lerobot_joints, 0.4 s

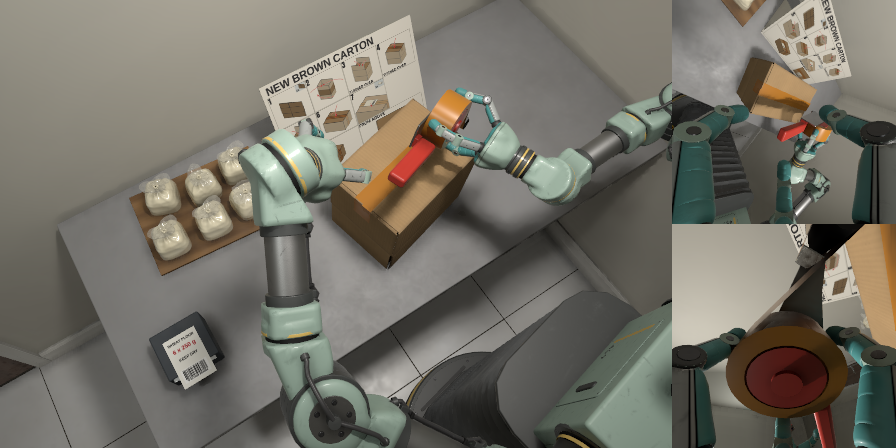R joints 86 52 -100 132 8 -83 7, 597 -170 384, 98 21 3, -17 88 -44, 99, tips 0 -54 147, 51 29 147, -53 29 146. L joints 116 30 -83 63 -96 106 -19, 608 125 523, 22 -50 -84, 85 -33 42, 88, tips 0 52 147, 45 -26 147, -45 -26 146. Torso joints 420. Base. Camera 294 396 1252, 30 -27 -92, -67 -74 0
{"right_j1.pos": 86.0, "right_j2.pos": 51.6, "right_j3.pos": -99.7, "right_j4.pos": 131.9, "right_j5.pos": 8.0, "right_j6.pos": -82.6, "right_j7.pos": 7.0, "right_grip.pos": 70, "right_thumb_x.pos": 0.0, "right_thumb_y.pos": -54.0, "right_thumb_z.pos": 146.7, "right_index_x.pos": 50.6, "right_index_y.pos": 29.4, "right_index_z.pos": 146.5, "right_middle_x.pos": -52.8, "right_middle_y.pos": 28.9, "right_middle_z.pos": 146.4, "left_j1.pos": 115.7, "left_j2.pos": 29.6, "left_j3.pos": -83.4, "left_j4.pos": 62.9, "left_j5.pos": -95.8, "left_j6.pos": 105.7, "left_j7.pos": -18.9, "left_grip.pos": 62, "left_thumb_x.pos": 0.0, "left_thumb_y.pos": 52.0, "left_thumb_z.pos": 146.6, "left_index_x.pos": 45.0, "left_index_y.pos": -26.1, "left_index_z.pos": 146.7, "left_middle_x.pos": -44.8, "left_middle_y.pos": -25.9, "left_middle_z.pos": 146.4, "t1.pos": 420.0, "forward.pos": 0.0, "left.pos": 0.0, "turn_left.pos": 0.0}

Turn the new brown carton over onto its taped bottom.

{"right_j1.pos": 93.1, "right_j2.pos": 76.7, "right_j3.pos": -108.0, "right_j4.pos": 132.3, "right_j5.pos": -13.4, "right_j6.pos": -48.6, "right_j7.pos": -8.0, "right_grip.pos": 59, "right_thumb_x.pos": -1.0, "right_thumb_y.pos": -25.9, "right_thumb_z.pos": 142.5, "right_index_x.pos": 18.4, "right_index_y.pos": 17.7, "right_index_z.pos": 141.6, "right_middle_x.pos": -13.1, "right_middle_y.pos": -0.9, "right_middle_z.pos": 135.6, "left_j1.pos": 115.8, "left_j2.pos": 29.4, "left_j3.pos": -83.5, "left_j4.pos": 62.6, "left_j5.pos": -95.8, "left_j6.pos": 105.9, "left_j7.pos": -19.1, "left_grip.pos": 62, "left_thumb_x.pos": 0.0, "left_thumb_y.pos": 52.0, "left_thumb_z.pos": 146.6, "left_index_x.pos": 45.3, "left_index_y.pos": -26.3, "left_index_z.pos": 146.7, "left_middle_x.pos": -45.1, "left_middle_y.pos": -26.1, "left_middle_z.pos": 146.4, "t1.pos": 419.2, "forward.pos": 0.1, "left.pos": 0.0, "turn_left.pos": 0.0}
